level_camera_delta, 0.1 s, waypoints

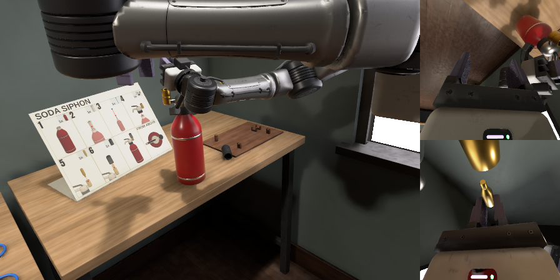R -130 135 860, -52 -35 78, -82 -4 -57, 17. L -178 130 686, 0 100 0, 41 0 91, 70. Base. Camera 518, -3 40 91, 100 8 0

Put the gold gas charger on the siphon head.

R492517489505498500490 L500500500500500500500 B500500500
